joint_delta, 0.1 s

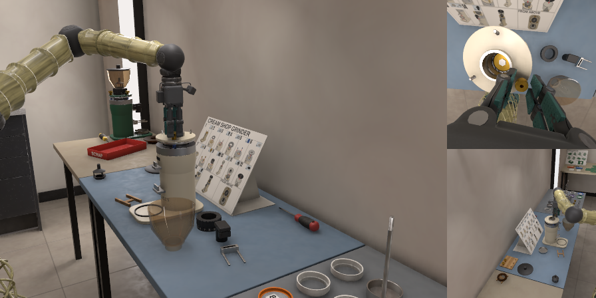R joints 112 -15 -87 118 70 -83 122, 489 -593 301, 0 0 -100, -68 -73 0, 31. Torso joints 605. Base. Camera -569 -1347 594, 85 46 -27, 47 -88 -1

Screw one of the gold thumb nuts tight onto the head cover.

R528499525502482531257500 B500500500
